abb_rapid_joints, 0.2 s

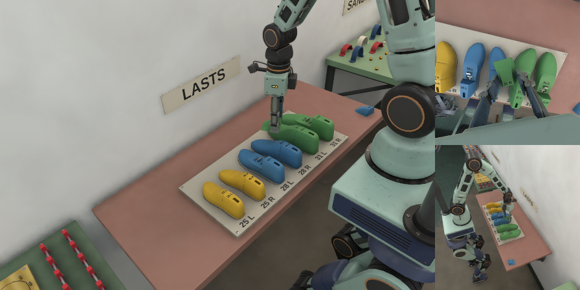R joints 11 22 5 127 -3 31 -31, 408 -42 110, 1 1 -100, 46 -89 0, 46. Torso joints 376. Base. Camera -107 615 724, 60 -48 -64, -68 -73 -10
MoveAbsJ [10.7,22.2,4.5,126.6,-2.7,30.8,-31.5], vmax, fine, tool0;
g_MoveTo 45.5;
Set_torso [376.4];
Set_base [0.0,0.0,0.0];

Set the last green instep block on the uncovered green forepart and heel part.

MoveAbsJ [13.5,20.9,-0.5,127.1,-0.4,31.8,-25.0], vmax, fine, tool0;
g_MoveTo 30.8;
Set_base [-0.1,-0.2,0.0];
